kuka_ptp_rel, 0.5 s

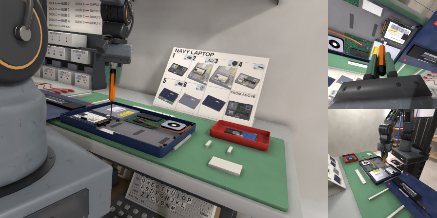R joints -29 20 112 0 48 -14, 424 203 150, 0 0 -100, -67 74 0, 18. Torso joints 540. Base. Camera -6 -317 257, 78 57 -27, 62 -78 12

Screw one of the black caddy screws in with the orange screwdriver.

PTP_REL {A1 0.49, A2 -0.37, A3 0.57, A4 0.15, A5 -0.15, A6 63.28}
GRIP(8.4)
